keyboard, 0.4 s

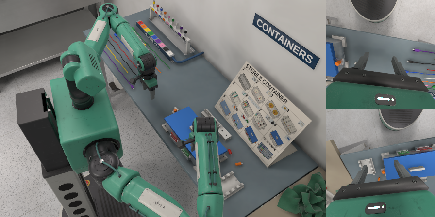R 152 1092 640, 1 100 0, -52 1 85, 80. L -73 1166 1063, 0 100 0, -52 0 85, 70. Base. Camera 1274, 0 77 63, 100 0 0

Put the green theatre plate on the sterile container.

esc
